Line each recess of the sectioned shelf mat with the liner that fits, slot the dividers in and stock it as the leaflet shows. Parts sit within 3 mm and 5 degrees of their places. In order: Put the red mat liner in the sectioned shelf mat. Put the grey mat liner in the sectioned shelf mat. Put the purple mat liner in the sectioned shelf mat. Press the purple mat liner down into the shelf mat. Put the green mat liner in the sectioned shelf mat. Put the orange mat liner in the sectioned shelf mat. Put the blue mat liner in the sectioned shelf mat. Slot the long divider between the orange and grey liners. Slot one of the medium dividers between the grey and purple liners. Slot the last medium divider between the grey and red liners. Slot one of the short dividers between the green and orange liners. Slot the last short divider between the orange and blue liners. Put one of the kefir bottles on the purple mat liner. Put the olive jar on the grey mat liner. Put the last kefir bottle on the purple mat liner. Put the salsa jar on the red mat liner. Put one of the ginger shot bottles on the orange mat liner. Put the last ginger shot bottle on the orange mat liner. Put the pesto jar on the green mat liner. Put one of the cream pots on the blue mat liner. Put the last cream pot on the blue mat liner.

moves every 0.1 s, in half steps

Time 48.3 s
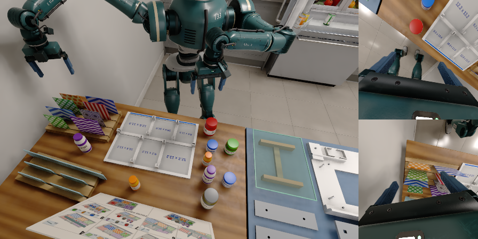C552 R374622402500600500598500521110e406553469 L531627387500600500402500480110e600585415

hold
R500506500 L500506500
R500520500e500518500 L500520500e500518500
R500536500e500536500 L500536500e500536500
R500544500e500546500 L500544500e500546500
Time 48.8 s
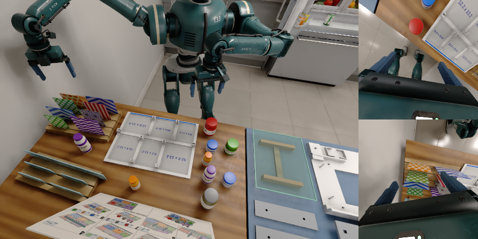C552 R374628402500600500598500521110e406557469 L531633387500600501402500480110e600589415

R500538500e500542500 L500538500e500542500
R500528500e500532500 L500528500e500530500
hold
L500502500
hold
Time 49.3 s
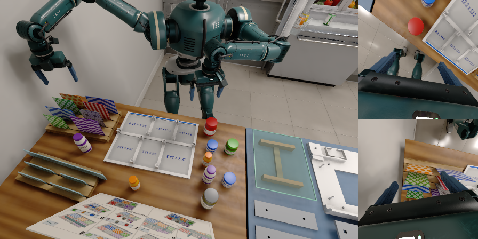C552 R374632402500600500598500521110e406563469 L531637387500600500402500480110e600595415

hold
hold
R500500500500500500460 L517486506497500499500
R500500500500500500460 L538474513496500500500
R500500500500500500460 L566472525493500499500
R502500499500500500460 L589482533490500497500e590490535
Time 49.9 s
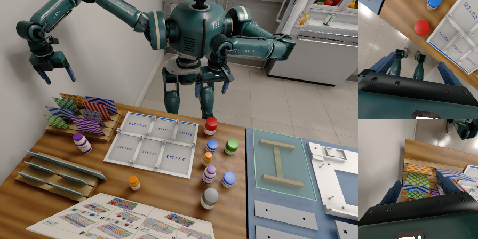C552 R374632402500600500598500521086e406563469 L539633390501600497402500480110e607593417

R502500499500500500460 L602488538488500498500e603476551
R501498502500500500460 L607494540490500497500e606476563
R498500501500500500462 L607496540490500497500e602490569
R500500500 L607498540490500497500
L606498539490498497500
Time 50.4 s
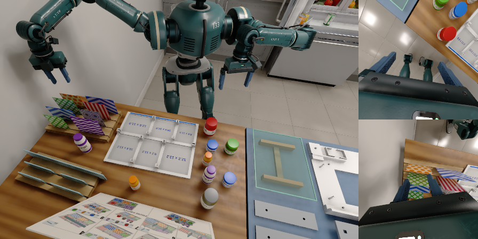C552 R374632402500600500598500521045e406563469 L563632399502599488402500480110e634590434

L609500540492498497500
L609498540492500497500
L607498540490500497500
L605498539490500497500
L602502538492500497500
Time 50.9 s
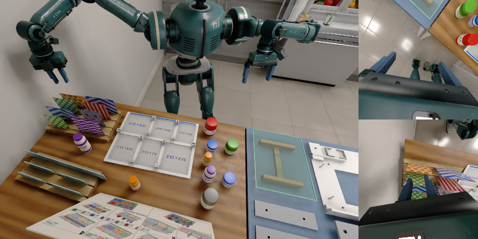C552 R374632402500600500598500521030e406563469 L591631410504598479402499480110e654596461

L596506534492500497500
L584512531492498497500
L561518523495498498500
L538522515495500498500
L517518506
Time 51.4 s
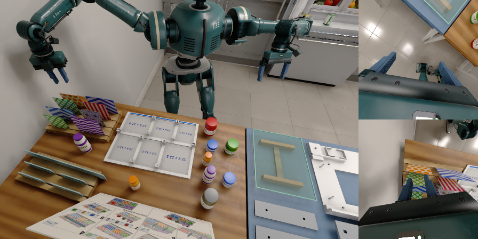C552 R374632402500600500598500521030e406563469 L613634418505596472402500480110e660602485

L507508501
hold
hold
B499500501
B495496511
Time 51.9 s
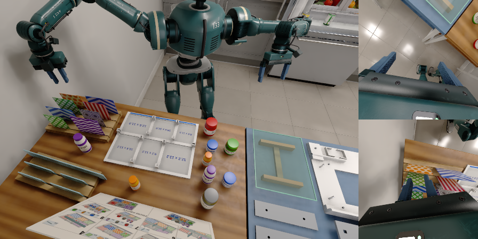C552 R374632402500600500598500521030e406563469 L613636418506596472402500480110e660602486

B487488528
B478480546
B473475557
B472475559
B475478552
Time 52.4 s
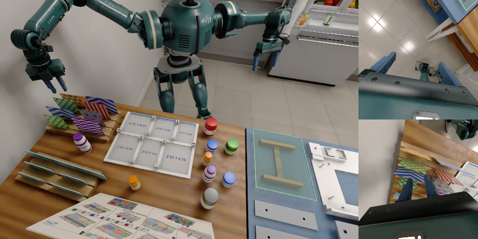C552 R379632386500600500593500538030e399563459 L611635444511596473407500463110e647602516

B481484539
B491492520
hold
hold
hold
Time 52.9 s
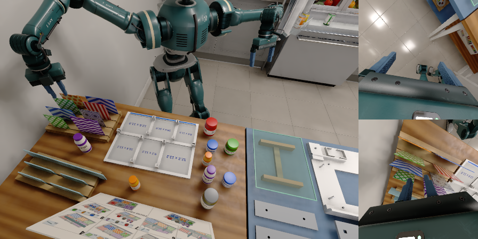C552 R381632381500600500591500542030e396563454 L610636451512596474409500458110e640602529

hold
hold
L500500500
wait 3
R500500500500498500500
R502500500500494500500
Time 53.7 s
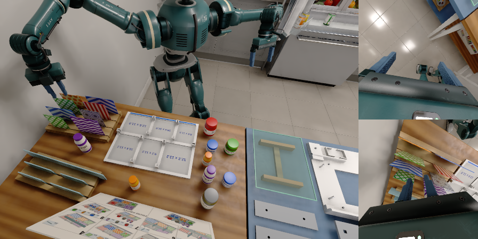C552 R381632381500600500590500543030e396563454 L610635451512596474409500458110e640602529

R504498499500488500500
R506498499500480500500
R508498501500474498500
R510498500502468498500
R510496498502464498500e500500498
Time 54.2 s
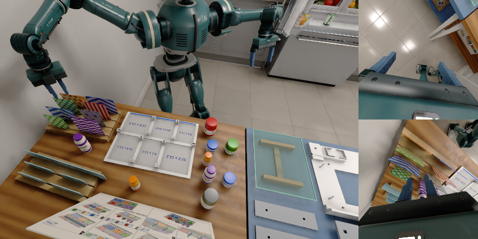C552 R383632381501600500580499559030e395564454 L610635451512596474409500458110e640602529

R512496498500458498500e500500498
R514494500500454498500e498502502
R514494500500448498500e496506503
R514494500500442498500e496506501
R516494499500438498500e496506503
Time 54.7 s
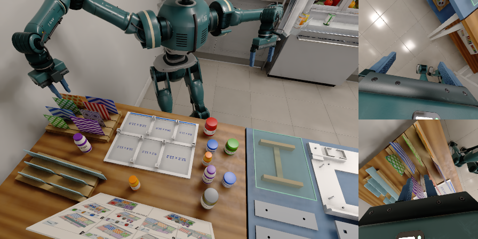C552 R386630381503600501547498588030e395565454 L610635451512596474409500458110e640602529

R518490499500436498500e496504503
R518490499500432498500e496506503
R518490499497428496500e496506503
R518490501497424496500e496508503
R520488501497422496500e496506503
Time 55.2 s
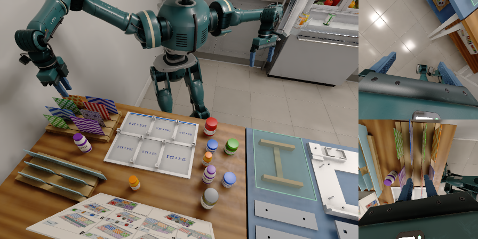C552 R391628381504600501486499599030e394566455 L610635451512596474409500458110e640602529

R520488501498420498500e494508501
R518488501498418498500e494508501
R516488501498416498500e494508503
R517486503498416498500e496508503
R519484503498416498500e496506503
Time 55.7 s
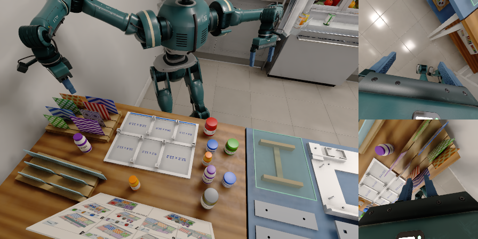C552 R396624381504600502422501563030e393568455 L610635451512596474409500458110e640602529

R517486503498416498500e496508503
R516486501495416497500e494508503
R514486502495418497500e494508503
R515484504498420498500e496506501
R513486504498422500500e496508501
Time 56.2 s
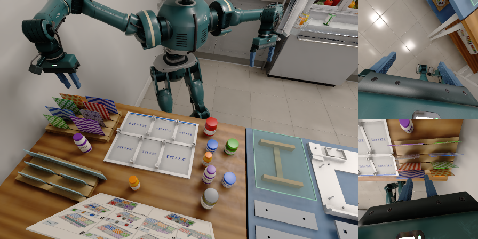C552 R400620382504600502400504493030e392570456 L610635451512596474409500458110e640602529

R513486504496424501500e496508501
R511486504496428499500e496506503
R510486502498432500500e498506500
R509488503498434500500e498506498
R509488503498438500500e498504500
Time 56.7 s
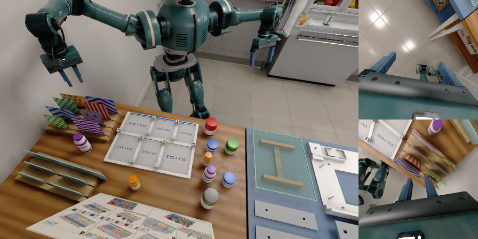C552 R403617383502600501425502434030e391572456 L610636451512596474409500458110e640602529

R509488505498444500500
R507490505498448500500
R507492503498452500500
R504492501500458502500
R504492501500464502500e500500500
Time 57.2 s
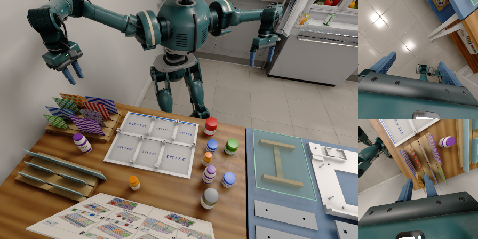C552 R405614384501600500462501408030e390574456 L610635451512596474409500458110e640602529

R504494501500470500500e500498502
R503494504500476500500
R502496502500482500500
R502498500498486500500
hold
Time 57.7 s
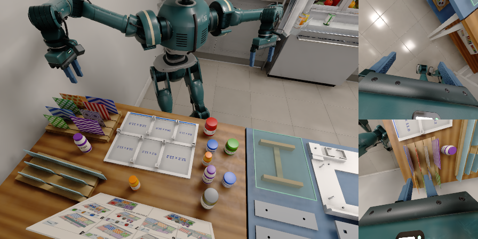C552 R405613384500600500482500402030e390574456 L610635451512596474409500458110e640602529

R500500502500498500500
hold
R500500500
hold
R500504500
R500520500
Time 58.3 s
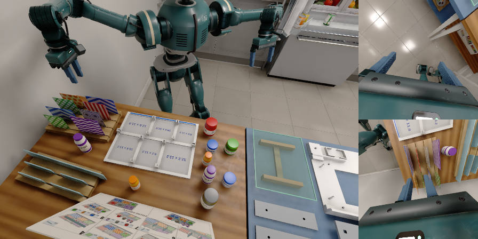C552 R405613385500600500483500401030e390574456 L610635451512596474409500458110e640602529

R500540500
R500562500
R498576500
R500578500
R500572500
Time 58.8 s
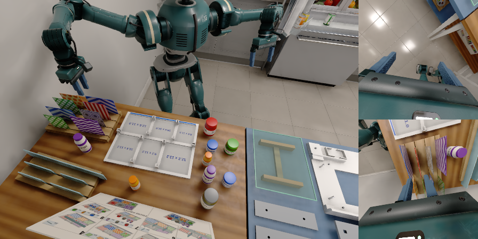C552 R405631385500600500483500402030e388577458 L610635451512596474409500458110e640602529

R500556500
R500538500
R500518500
hold
hold
R498502500
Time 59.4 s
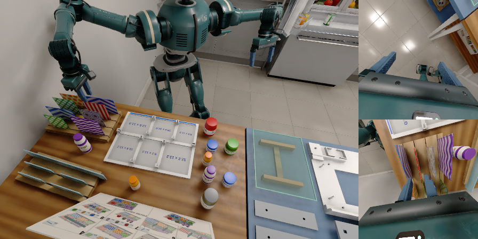C552 R405638385500600500483500402030e388578458 L610635451512596474409500458110e640602529

R499514496
R499528492502502500483
R499540494
R500542498500500500500
R500538500
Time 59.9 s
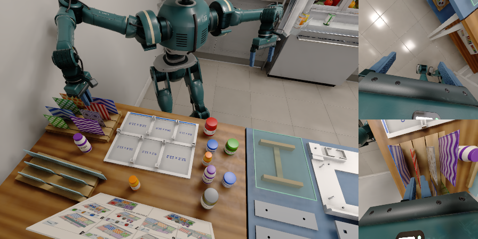C552 R405646384500600500482501402013e388580456 L610635451512596474409500458110e640602529

R500528500
R500516500
hold
hold
R500500500500500500487
hold
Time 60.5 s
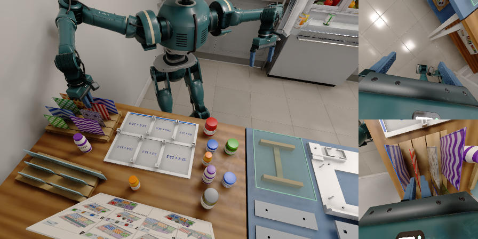C552 R405649384500600500482500402012e387580455 L610635451512596474409500458110e640602529

hold
hold
hold
hold
R500494500
R500486500
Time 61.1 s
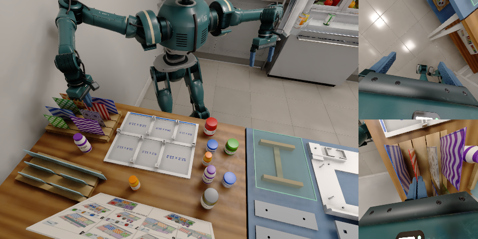C552 R405649384500600501482501402001e387580455 L610635451512596474409500458110e640602529

R500472500
R500458500
R500448498
R500444498498500500500
R500434498494500501500
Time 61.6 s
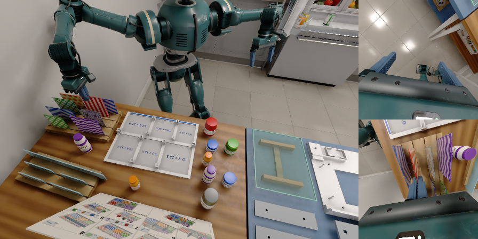C552 R405638383500600500482500402001e388578456 L610635451512596474409500458110e640602529

R499420496488500502500
R501406494483500505500
R507402491479500505500
R520418485472502504500
R533444477468502505500
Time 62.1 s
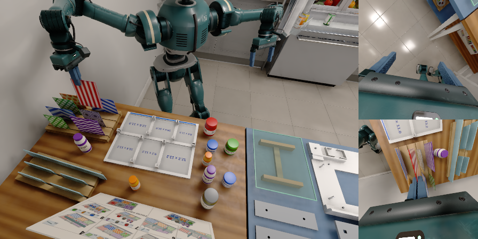C552 R407615381497598483482483403001e389574462 L610635451512596474409500458110e640602529

R548476468465500508500
R559502460463500508500
R566524457462500506500
R568536457462500506500e496512485
R568544459463500508500e496514474
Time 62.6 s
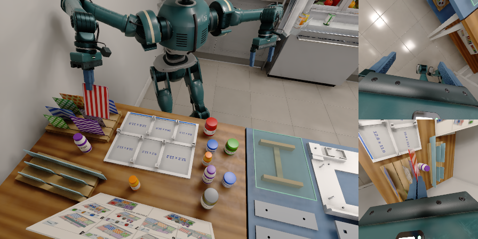C552 R422616372490587452484451414001e389575462 L610635451512596474409500458110e640602529

R568548459465500508500
R563554462466500505500
R556560467466500505500
R543568475470500505500
R532572483476500504500
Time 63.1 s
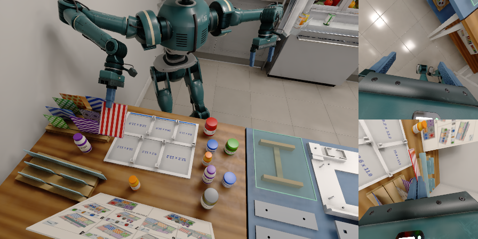C552 R437631362485568429487427433001e388581450 L610635451512596474409500458110e640602529

R519572489482500503500
R507570495486500502500
R502570498488500502500
R500568500490500502500
R500558500494500501500
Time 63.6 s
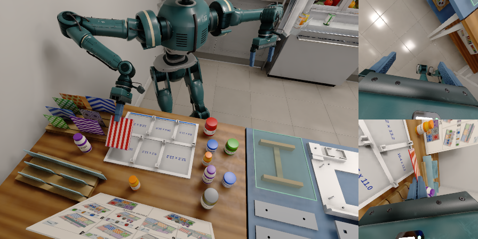C552 R439650361484559421488419443001e388589441 L610635451512596474409500458110e640602529

R498544498496500501500
R498524500
R500508500
hold
hold
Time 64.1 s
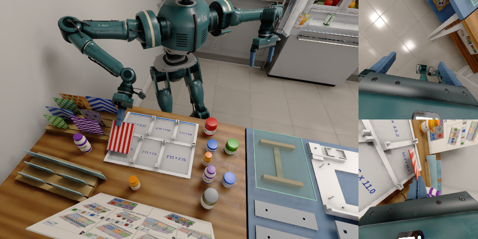C552 R439656361484557420488418444001e389592438 L610635451512596474409500458110e640602529

R507510493501498506500
R514518486502498510500
R514520484
R508516489499500504500
R509510493
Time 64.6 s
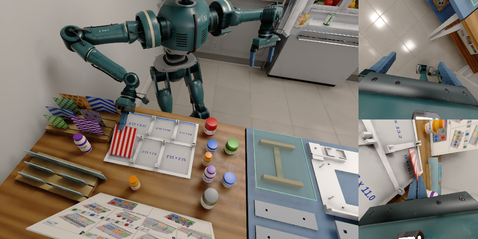C552 R442660358482556420493418444001e390599434 L610635451512596474409500458110e640602529

R509506494500500500500
R503502495499500494500
R495504497498500490500e497496509
R492504489e495500509
R491502481
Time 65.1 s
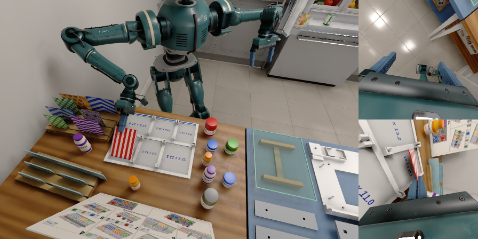C552 R441660356484557419490418444001e389601434 L610635451512596474409500458110e640602529

R493504479
R495504483500500498500
hold
R499500496
hold
hold
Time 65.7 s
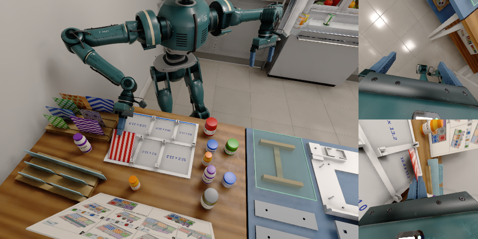C552 R440661353484557419489418444001e390602434 L610635451512596474409500458110e640602529

R500500500500500500540
R500500500500500500540
R500500500500500500540
R500500500500500500540
R500500500500500500540
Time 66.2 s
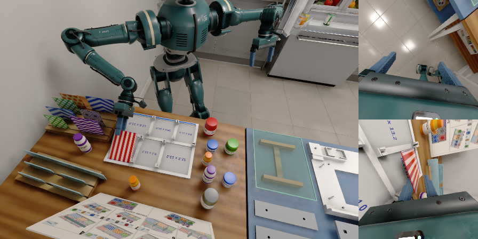C552 R440661353484557419489418444029e390602434 L610635451512596474409500458110e640602529

R500500500500500500540
R500500500500500500540
R500500500500500500540
R500500500500500500540
R500500500500500500540
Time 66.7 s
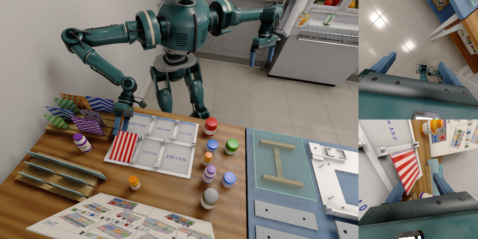C552 R440661353484557419489418444079e390602434 L610635451512596474409500458110e640602529

R500500500500500500536
hold
hold
hold
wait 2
R500500498
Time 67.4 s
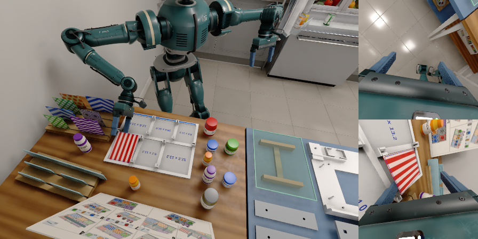C552 R440661353484557419489418444110e390602434 L610635451512596474409500458110e640602529

R499500492
R500502498
R502504516
R504502526e493502509
R506500523e493510509
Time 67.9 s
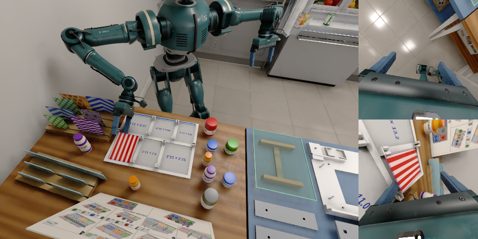C552 R441662355484557419489418444110e389602434 L610636451512596474409500458110e640602529

R505496517e495508509
R505496517502500502500e495502507
R502496514e495498507
Re498500502
hold
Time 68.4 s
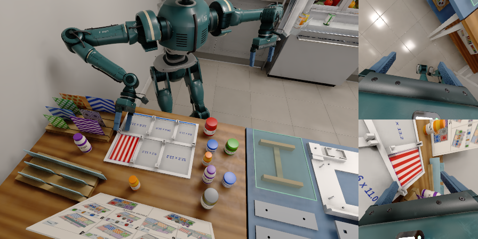C552 R442661358484557420489418444110e389603436 L610635451512596474409500458110e640602529

hold
hold
hold
R500478502502500498460
R500454502508500497460
R494432503520500497460
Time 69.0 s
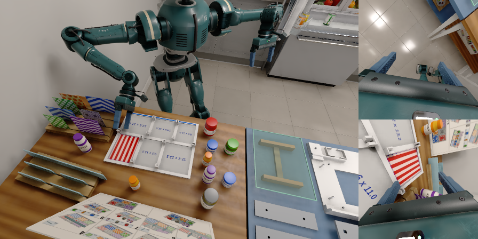C552 R442656359485559421488419442096e388601438 L610635451512596474409500458110e640602529

R489428506530500495460
R476436512536498494460
R458450517537498492460
R449462520539500492461
R443470521539500492500e494498523
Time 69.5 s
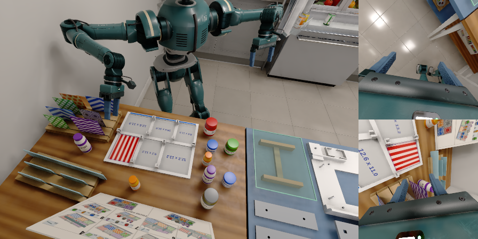C552 R433641362489581443485442420051e386598446 L610635451512596474409500458110e640602529

R439476522540500494500e496504513
R437478524540500494500
R437476524539500492500
R437478524539500492500
R441480523538498494500
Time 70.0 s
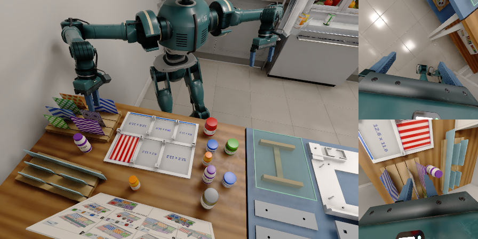C552 R419635368495596471483471406030e385598447 L610635451512596474409500458110e640602529

R445484523536498494500
R456492519530500495500
R468502513524500496500
R483518507516500499500
R492528503508500501500
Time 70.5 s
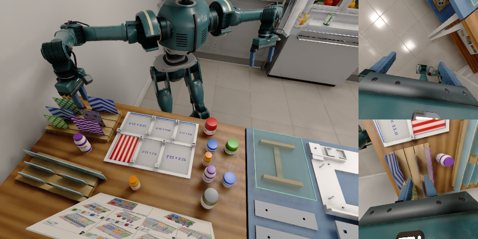C552 R407634372500600499483499401030e386599443 L610635451512596474409500458110e640602529

R498522502
hold
hold
hold
R499516496502502500500
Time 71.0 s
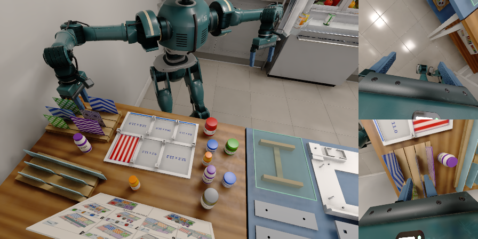C552 R407637373500600500483500401030e386599443 L610635451512596474409500458110e640602529

R499534494502502498483
R499546496502502498500
R498544498
R500540500
R500534500
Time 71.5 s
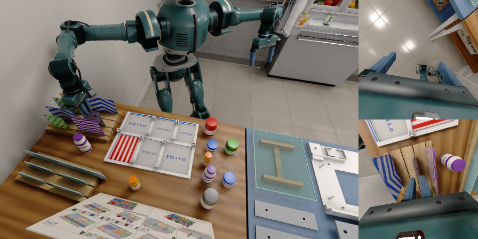C552 R407648372501600501482501402013e386598443 L610635451512596474409500458110e640602529

R500520500
hold
hold
R500500500500500500487
hold
hold
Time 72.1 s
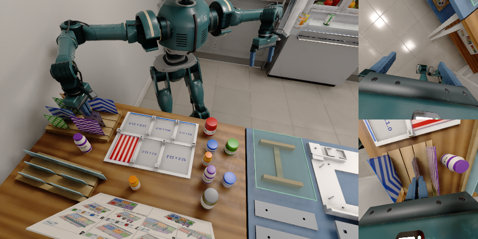C552 R407649372501600501482501402002e386598444 L610635451512596474409500458110e640602529

hold
hold
hold
R500494500
R500486500
R500470500
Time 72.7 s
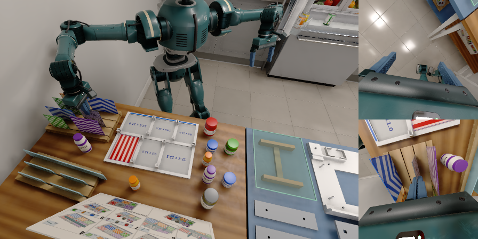C552 R407648372501600501482501402001e386598443 L610635451512596474409500458110e640602529

R500458498
R500450498
R500444498
R500432498494500501500
R502418498488500502500
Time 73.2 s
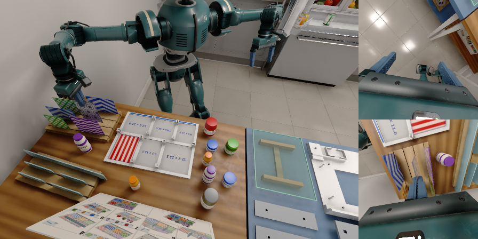C552 R406632371500600498482498402001e387599442 L610635451512596474409500458110e640602529

R503406495485500504500e504510485
R509402493481500505500e508514474
R526420488475500506500
R548450482471502507500
R573486476469500507500
